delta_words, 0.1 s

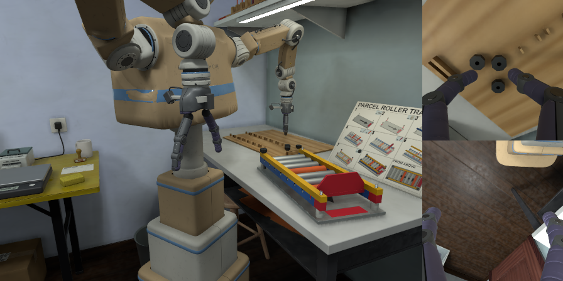R -32 183 604, 0 100 0, 59 0 81, 126, tips 0 -74 146, 0 74 147. L 373 326 1447, 0 100 -1, 19 1 98, 38, tips 0 28 146, 0 -27 147. Base. Camera 428, -1 24 97, 100 3 0

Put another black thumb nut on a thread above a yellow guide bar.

R right 0i500500500 L right 6 down 5 away 3 ccw 17 open 1t500500500i500500500 B500500500
